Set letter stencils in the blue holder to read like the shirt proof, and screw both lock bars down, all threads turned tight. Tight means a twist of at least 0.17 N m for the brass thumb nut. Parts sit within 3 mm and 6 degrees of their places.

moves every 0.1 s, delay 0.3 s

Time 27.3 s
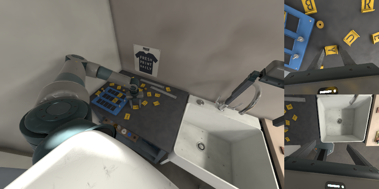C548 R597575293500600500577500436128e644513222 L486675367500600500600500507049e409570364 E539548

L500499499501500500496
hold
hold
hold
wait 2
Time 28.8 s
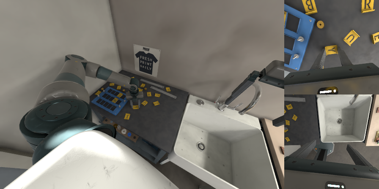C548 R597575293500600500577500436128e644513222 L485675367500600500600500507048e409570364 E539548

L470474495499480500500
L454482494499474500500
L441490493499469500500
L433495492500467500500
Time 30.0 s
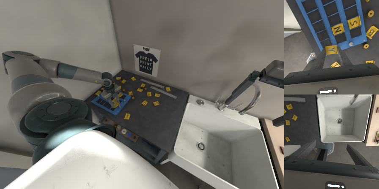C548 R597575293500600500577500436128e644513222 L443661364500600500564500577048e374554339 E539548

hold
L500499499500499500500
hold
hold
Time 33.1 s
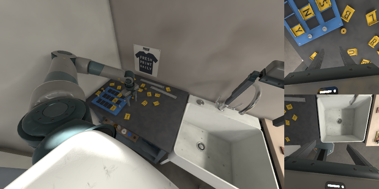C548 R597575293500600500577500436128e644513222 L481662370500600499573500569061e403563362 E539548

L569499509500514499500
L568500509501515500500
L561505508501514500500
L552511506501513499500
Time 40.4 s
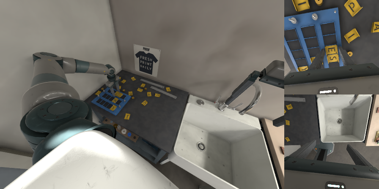C548 R597575293500600500577500436128e644513221 L437672405500600500549500587058e387561351 E539548

L535493517
L546497523500498500500
L554499527500497500500
L559498529
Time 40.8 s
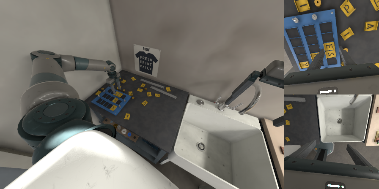C548 R597575293500600500577500436128e644513222 L442664407501600500549500587061e387559351 E539548

L562498530501497500500
L562498530501497500500
L562498530501497500500
L562498530500497500500e569510525
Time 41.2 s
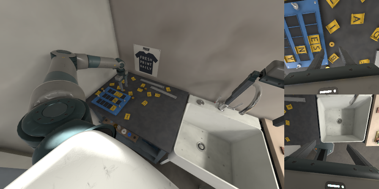C548 R597575293500600500577500436128e644513221 L459664416501600499547500589061e400562360 E539548

L562498530
L560499529501497500500
L555502526
L547506522501497500500
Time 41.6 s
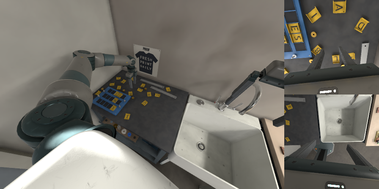C548 R597575292500600500577500436128e644513221 L480664426500600499543501590061e420566369 E539548

L534513515
L521517509501498500500
L509515504
hold
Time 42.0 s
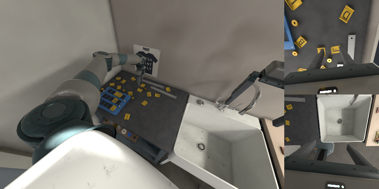C548 R597576292500600500577500436128e644513221 L497666435500600499541501591061e442570373 E539548

hold
hold
hold
hold
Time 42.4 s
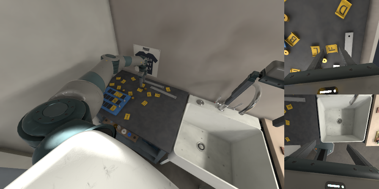C548 R597575292500600500577500436128e644513221 L501671437500600499540500592061e452574373 E539548

hold
L500498498
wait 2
L501504498
L502510497
L503513497
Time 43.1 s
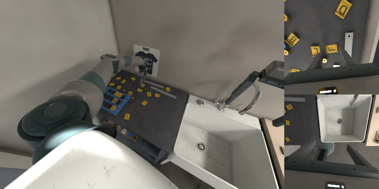C548 R597575292500600500577500436128e644513221 L501671437500600500540500592061e451574373 E539548

L501510498
L501505498
hold
L500499498
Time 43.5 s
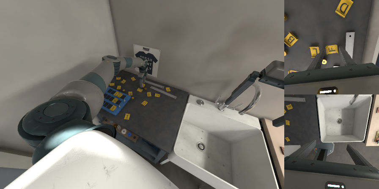C548 R597575292500600500577500436128e644513221 L502674437500600500540500592061e453576373 E539548

L500498498500500500484
hold
hold
hold
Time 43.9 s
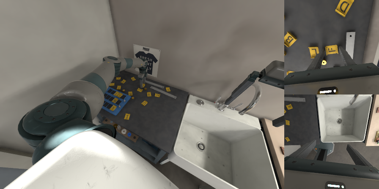C548 R597575292500600500577500436128e644513221 L502675437500600500540500592060e454577373 E539548

L500498498501500500496
hold
hold
hold
L500484499
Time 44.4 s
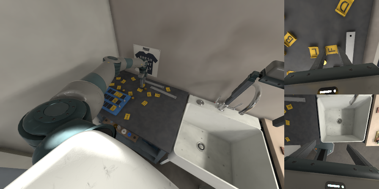C548 R597575292500600500577500436128e644513221 L502675437500600500540500592048e454577373 E539548

L499470498500502500500
L494462497500510500500
L486464494500520500500
L475473492499530500500
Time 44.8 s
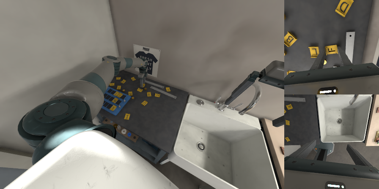C548 R597575292500600500577500436128e644513221 L502673437500600500540499592048e453576373 E539548

L466482490499536500500
L459491488500541500500
L456496487500543500500
L455498486500545500500
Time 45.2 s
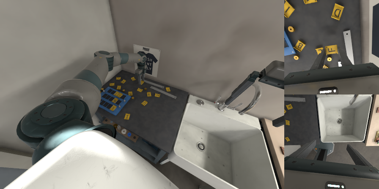C548 R597575292500600500577500436128e644513221 L497662436500600500560500580048e444569374 E539548

L455498486500545500500
L455498486500545500500e463493490
L455499486500545500500
L455499486500545500500
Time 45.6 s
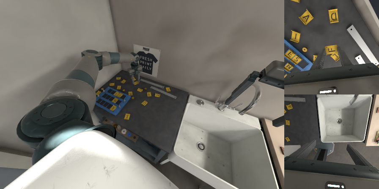C548 R597575292500600500577500436128e644513221 L482661432500600500591500541048e430567372 E539548

L455499486500545500500
L454499486500545500500
L455498487500545500500
L455498486500546500500
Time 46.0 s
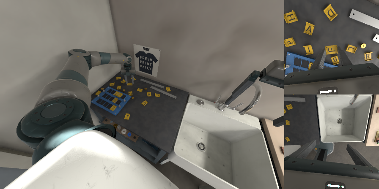C548 R597575292500600500577500436128e644513221 L467661428500600500600500490048e416564368 E539548

L455498486500546500500
L454499486500545500500
L455499487500545500500
L455499487500545500500
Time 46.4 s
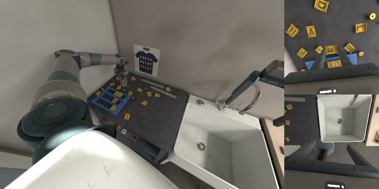C548 R597575292500600500577500436128e644513221 L452661424501600500581500442048e404562362 E539548

L455499487500546500500
L457499487500546500500
L459500487500546500500
L463503488500545500500
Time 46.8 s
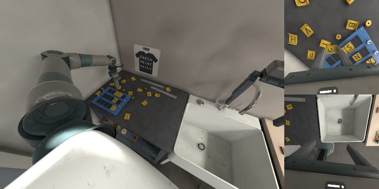C548 R597575292500600500577500436128e644513221 L437661420501600500541500409048e394561356 E539548

L467507490501544500500
L476515492501541501500
L483519495501537501500
L492516497500525501500
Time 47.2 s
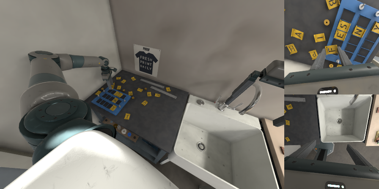C548 R597575293500600500577500436128e644513221 L424662417501600500490500401048e386559350 E539548

L497508498500513500500
L500502498500505500500
L500499498
hold
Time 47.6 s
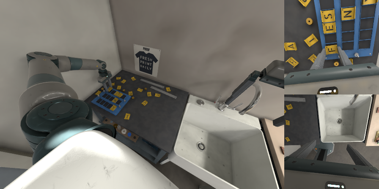C548 R597575293500600500577500436128e644513221 L418668416500600500453500412048e384559348 E539548

hold
L501503498
L502507498e505501504
L503509498e507501506
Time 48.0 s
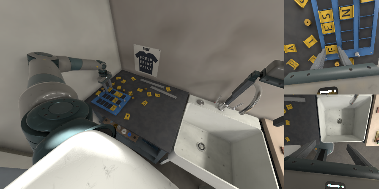C548 R597575293500600500577500436128e644513221 L418668416500600500451500413048e384559349 E539548

L502507499500499500510
L501504498
hold
hold
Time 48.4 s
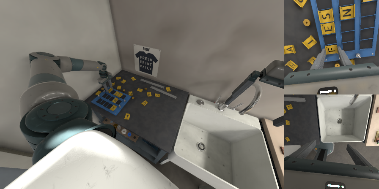C548 R597575293500600500577500436128e644513221 L419671415500600500451500413048e385560349 E539548

hold
hold
L500484499
L501471500
L508468505501495500500
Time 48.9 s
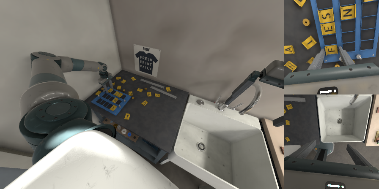C548 R597575293500600500577500436128e644513221 L419672415500600500452500412058e386560350 E539548

L517476510500489500503
L531487520500483500500
L541495527500479500500
L545504530500476500500
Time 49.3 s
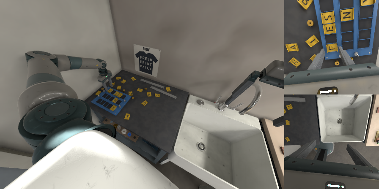C548 R597575293500600500577500436128e644513221 L420664416500600500454500411060e384558348 E539548

L542511527500476500500
L530518519500477500500
L518522510501480500500
L507517504501487500500
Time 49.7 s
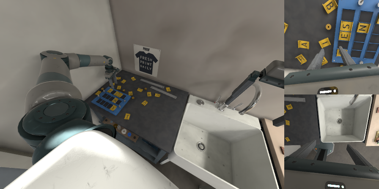C548 R597575293500600500577500436128e644513221 L433663425500600500477500403061e393561355 E539548

hold
hold
hold
L501499498
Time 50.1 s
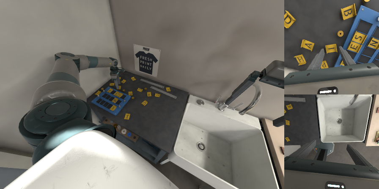C548 R597575292500600500577500436128e644513221 L439670429500600500497500400061e402565361 E539548

hold
L501500498
L503503498500499500500
L504506499
L504509499
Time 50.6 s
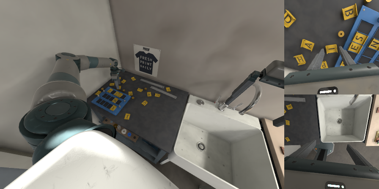C548 R597575292500600500577500436128e644513221 L439670429500600500498500400061e403566361 E539548

L502509499
L500507498
L500505498
hold
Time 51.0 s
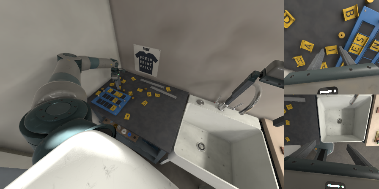C548 R597575292500600500577500436128e644513221 L440673429501600500499500400061e404567362 E539548

hold
hold
L500498499500500500484
hold
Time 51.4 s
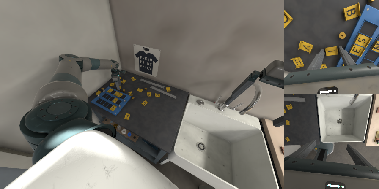C548 R597575292500600500577500436128e644513221 L440675429500600500499500400061e405568362 E539548

hold
hold
L501498498500500500496
hold
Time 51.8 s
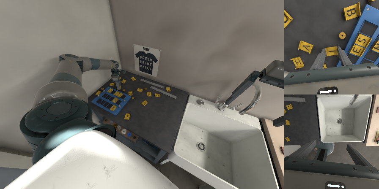C548 R597575292500600500577500436128e644513221 L440675429500600500499500400048e405568362 E539548

hold
L500499499
L500496499
L500484499
L500471497501498500500
L497467492501486500500
L495471486500472500500
L494482480499461500500e484486491
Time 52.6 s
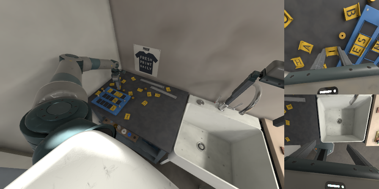C548 R597575292500600500577500436128e644513221 L440674429500600499499499400048e404568362 E539548

L493490478499456500500e484490490
L492496475499455500500e484492490
L491498473500454500500
L490498470500454500500
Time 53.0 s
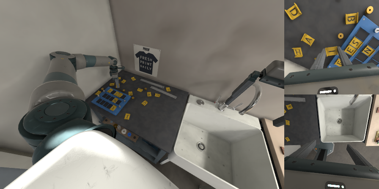C548 R597575292500600500577500436128e644513221 L439665426500600500524500403048e398563359 E539548

L490498468500454500500
L490498467499455500500
L490499467499454500500
L489499468499454500500
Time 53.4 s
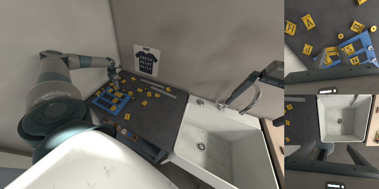C548 R597575292500600500577500436128e644513221 L436664418500600500569500428048e391560354 E539548

L490499468500454500500
L490499469500454500500
L490498471500454500500
L491498473500454499500
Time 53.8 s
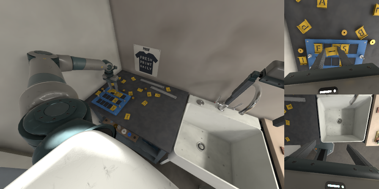C548 R597575293500600500577500436128e644513221 L433664408500600500596500473048e384558349 E539548

L492499475500454500500
L493500477499455500500
L494502480499455500500
L495507484499454500500
